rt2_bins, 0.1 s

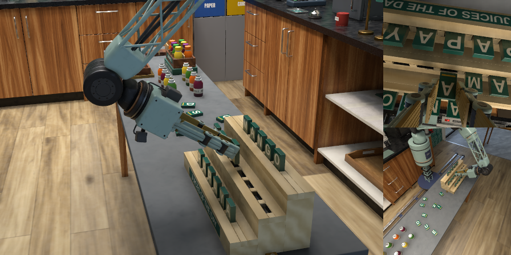R 720 -158 146, -83 0 -56, 0 -100 0, 35. Camera 1034 858 642, -20 -90 -39, -97 23 -2

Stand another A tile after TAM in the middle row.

0 128 128 126 128 128 128 255
